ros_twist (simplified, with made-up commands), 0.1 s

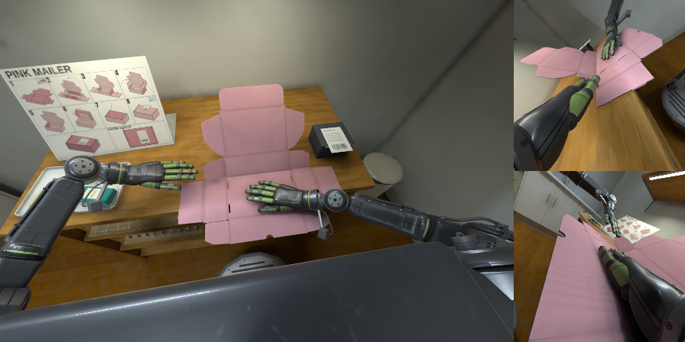R 315 -94 744, 15 42 -89, 34 83 45, 30, tips 56 104 74, 27 144 96, 4 154 100, -17 146 97, -40 123 85. L 411 237 807, 5 -24 -97, -15 96 -25, 30, tips 56 -104 75, 27 -143 97, 5 -154 102, -17 -145 97, -40 -122 87. Base. Head -9 57. Camera 88 -10 1353, 54 -8 -84, -15 -99 0

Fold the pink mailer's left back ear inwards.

right_twist: {linear: {x: 0.004, y: -0.001, z: -0.002}, angular: {x: 0.00, y: 0.00, z: 0.00}}
right_gripper: {position: 0.027}
right_thumb: {thumb_x: 0.000, thumb_y: 0.000, thumb_z: 0.000}
right_index: {index_x: 0.000, index_y: 0.000, index_z: 0.000}
right_middle: {middle_x: 0.010, middle_y: -0.018, middle_z: 0.027}
right_ring: {ring_x: 0.000, ring_y: 0.000, ring_z: 0.000}
right_little: {little_x: 0.000, little_y: 0.000, little_z: 0.000}
left_twist: {linear: {x: 0.147, y: -0.020, z: -0.047}, angular: {x: 0.07, y: -0.01, z: -0.35}}
left_gripper: {position: 0.030}
left_thumb: {thumb_x: 0.000, thumb_y: 0.000, thumb_z: 0.000}
left_index: {index_x: 0.000, index_y: 0.000, index_z: 0.000}
left_middle: {middle_x: 0.000, middle_y: 0.000, middle_z: 0.000}
left_ring: {ring_x: 0.000, ring_y: 0.000, ring_z: 0.000}
left_little: {little_x: 0.000, little_y: 0.000, little_z: 0.000}
cmd_vel: {linear: {x: 0.000, y: 0.000}, angular: {z: 0.00}}
head: {pan: 0.00, tilt: 0.00}
